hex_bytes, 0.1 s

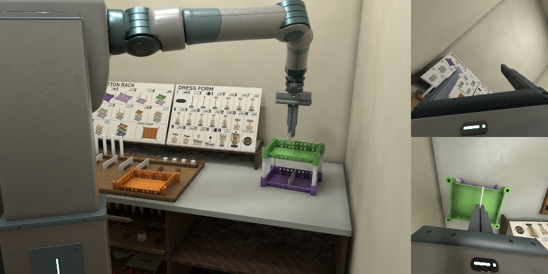R 336 409 1428, 0 100 -1, -92 0 40, 2. L -585 277 1451, 37 -37 85, 38 -78 -50, 128. Base. Camera 624, 0 28 96, 100 0 0

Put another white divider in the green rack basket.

7E77728387F97F580AFF1800800800800800800000800800800
